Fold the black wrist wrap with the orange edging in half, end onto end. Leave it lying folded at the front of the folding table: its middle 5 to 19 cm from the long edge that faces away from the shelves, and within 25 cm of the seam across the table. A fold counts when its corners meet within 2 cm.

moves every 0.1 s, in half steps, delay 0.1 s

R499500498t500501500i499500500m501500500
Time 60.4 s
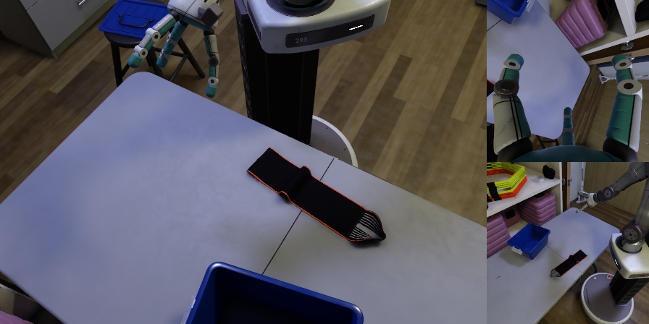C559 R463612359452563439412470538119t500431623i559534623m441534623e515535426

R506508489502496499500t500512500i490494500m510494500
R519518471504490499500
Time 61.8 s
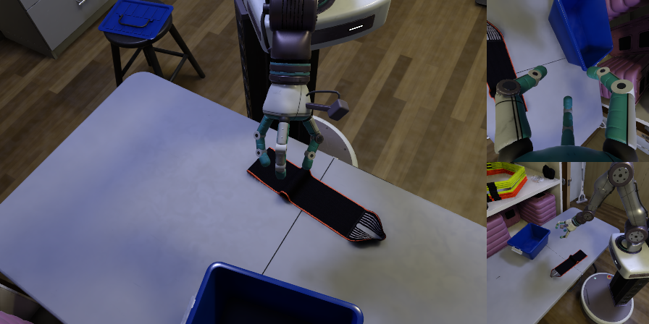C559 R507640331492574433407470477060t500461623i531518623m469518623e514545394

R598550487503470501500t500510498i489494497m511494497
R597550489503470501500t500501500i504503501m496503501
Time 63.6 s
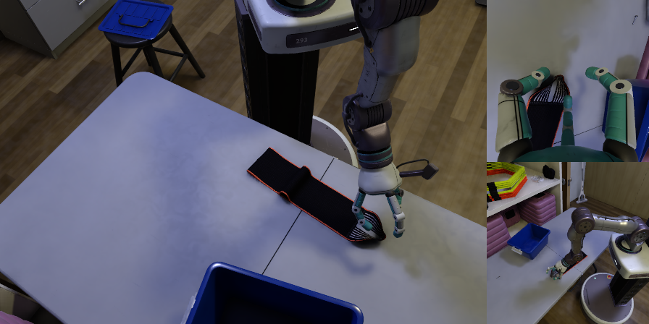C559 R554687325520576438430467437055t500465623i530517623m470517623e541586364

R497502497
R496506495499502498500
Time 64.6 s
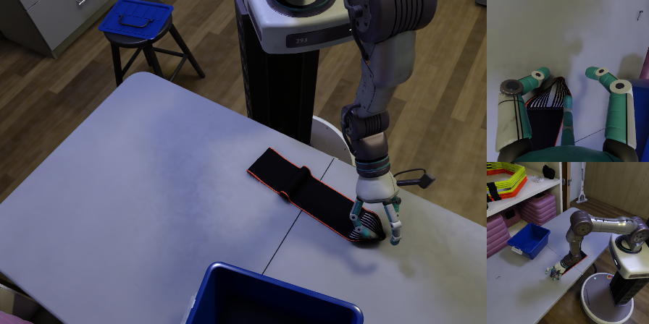C559 R553691323519576438429467438055t500465623i530517623m470517623e541590363

R498510501
R498508501
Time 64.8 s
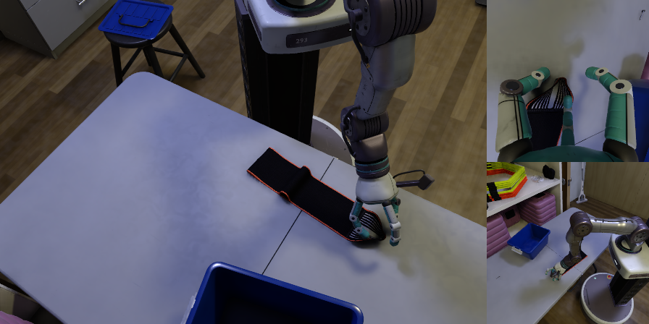C559 R553693323519576438429467438055t500465623i530517623m470517623e541592362

R498508501
R496508501
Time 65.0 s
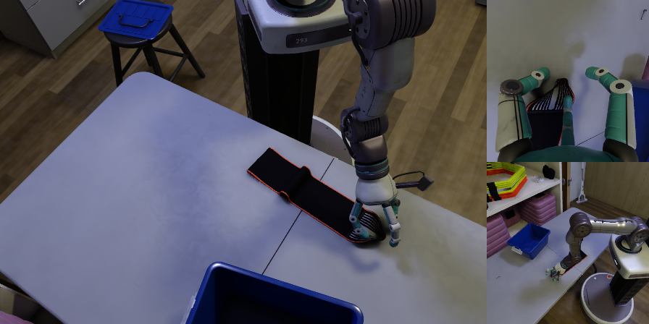C559 R553694323519576438429467438055t500465623i530517623m470517623e541593362

R496508501
R498508501
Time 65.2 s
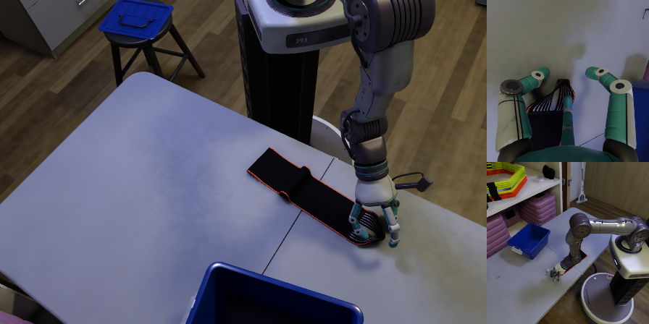C559 R553695323519576438429467438055t500465623i530517623m470517623e541594362

R498508501
R498508501
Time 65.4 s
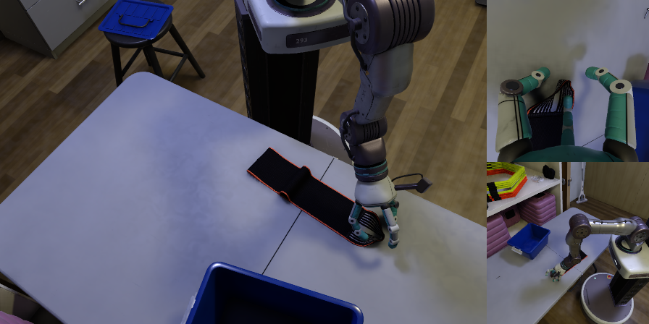C559 R553695323519576438429467438055t500466623i530517623m470517623e541595362

R498498501
hold
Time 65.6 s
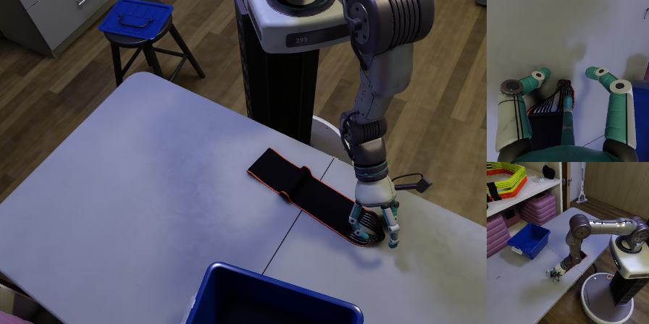C559 R553696323520576438429467438054t500467623i530517623m471517623e542595362

R497500499500500500500
R496500500
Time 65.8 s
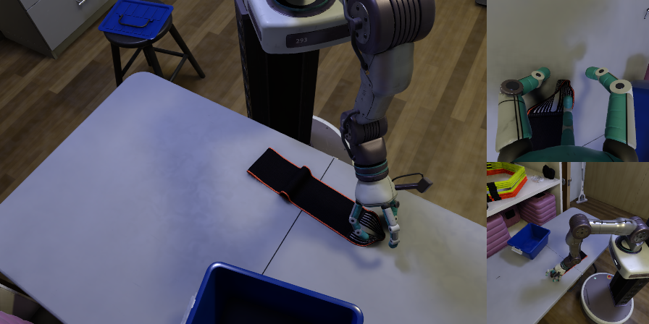C559 R553695323519576438429467438055t500466623i530517623m471517623e542595362

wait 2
Rt500501500i499499500m501499500
R494504500t500505500i495497500m505497500
R492506501500502500500
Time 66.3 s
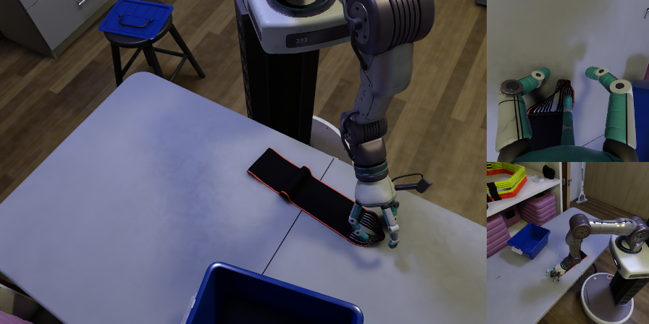C559 R553695323519576438429467438055t500466623i530517623m471517623e541595362

R490508502t500505500i495497500m505497500
R492506501500502500500t500504500i495497500m505497500
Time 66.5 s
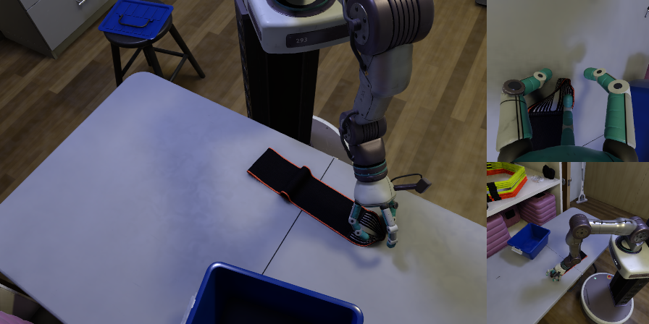C559 R553696323519576438429467438047t500470623i526515623m474515623e541595361

R491506499t500504501i495497500m504497500
R489506500500502500500t500504501i495497500m504498500
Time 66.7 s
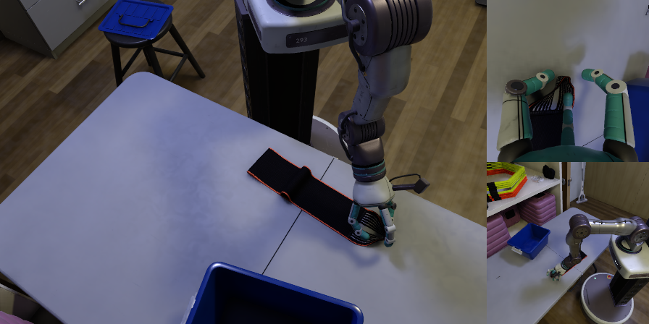C559 R552696323519576438428468438041t500473623i524514623m477513623e541595361

R489506500t500504501i495497500m504498500
R489506500t500504500i495497499m504498500
